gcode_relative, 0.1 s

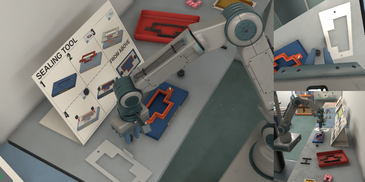R 450 255 70, -1 0 -100, 26 97 -1, 24. Base. Camera -48 834 1194, 41 -50 -76, -80 -60 -3

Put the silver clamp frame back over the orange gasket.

G91 G1 X-1.1 Y7.8 Z-0.7 A0.1 B0.0 C2.8 S23.7
